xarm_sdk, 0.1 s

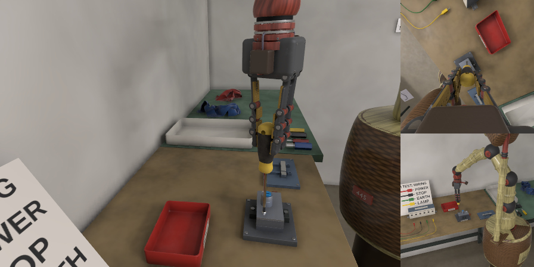R 526 52 226, -1 -1 -100, 57 -82 1, 31. Camera 753 448 412, -22 -91 -36, -97 25 -4
arm.set_servo_cartesian([525.6, 52.4, 226.0, 179.7, 0.9, 34.9])
arm.set_gripper_position(198)

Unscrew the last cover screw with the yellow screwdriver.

arm.set_servo_cartesian([526.2, 52.8, 223.4, 179.9, 0.2, 65.0])
arm.set_gripper_position(0)
